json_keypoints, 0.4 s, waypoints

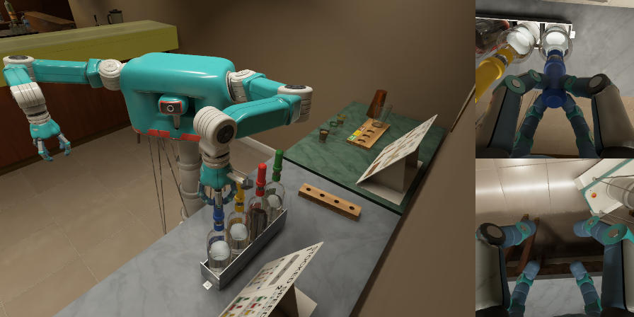R 369 -339 268, 0 1 -100, -18 98 1, 56, tips 0 -35 123, 34 0 123, 0 35 123, -35 0 123. L 532 301 336, -1 0 -100, 95 32 -1, 18, tips 0 15 122, 16 0 123, 0 -16 123, -15 0 123. Base. Camera 985 440 814, -79 -16 -59, -21 98 2
{"right": {"points": [369.9, -340.4, 388.2, 376.5, -376.9, 267.9, 362.5, -301.9, 268.6], "thumb": [0.0, -34.9, 123.4], "index": [34.5, 0.0, 122.6], "middle": [0.0, 34.8, 123.3], "ring": [-34.6, 0.0, 123.3]}, "left": {"points": [533.8, 301.3, 455.6, 549.9, 307.3, 335.3, 514.3, 295.1, 335.8], "thumb": [0.0, 15.0, 122.4], "index": [15.8, 0.0, 122.9], "middle": [0.0, -16.0, 122.7], "ring": [-15.2, 0.0, 122.5]}, "base": [0.0, 0.0, 0.000]}

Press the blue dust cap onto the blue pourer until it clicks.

{"right": {"points": [369.6, -340.5, 388.4, 376.3, -377.2, 268.1, 362.3, -302.0, 268.8], "thumb": [0.0, -35.2, 123.3], "index": [34.7, 0.0, 122.6], "middle": [0.0, 34.8, 123.5], "ring": [-34.5, 0.0, 123.4]}, "left": {"points": [534.5, 301.2, 460.1, 544.1, 305.0, 339.9, 521.8, 297.4, 340.2], "thumb": [0.0, 9.1, 119.4], "index": [6.8, 0.0, 118.9], "middle": [0.0, -7.0, 118.7], "ring": [-6.2, 0.0, 118.6]}, "base": [0.2, 0.0, 0.000]}
